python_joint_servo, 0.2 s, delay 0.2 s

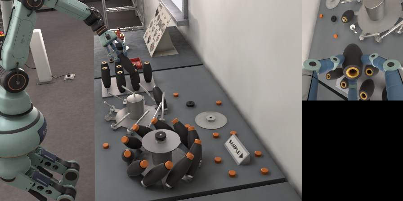R joints -39 12 106 -54 54 -92, 470 193 230, 51 -32 -80, -79 20 -58, 36, tips 0 -26 146, 22 14 146, -22 13 145. Torso joints 219. Base. Camera 542 -1419 895, 3 86 -51, 99 -8 -7
arm.servo_j([-0.675, 0.211, 1.843, -0.938, 0.942, -1.598])
arm.gripper.move(0.036)
arm.move_thumb(0.000, -0.026, 0.146)
arm.move_index(0.022, 0.014, 0.146)
arm.move_middle(-0.022, 0.013, 0.145)
torso.move(0.219)
base.move(0.000, 0.000, 0.000)

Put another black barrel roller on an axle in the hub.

arm.servo_j([-0.610, 0.215, 2.019, -1.233, 0.850, -1.349])
arm.gripper.move(0.021)
arm.move_thumb(0.000, -0.010, 0.139)
arm.move_index(0.002, 0.001, 0.135)
arm.move_middle(-0.002, 0.001, 0.135)
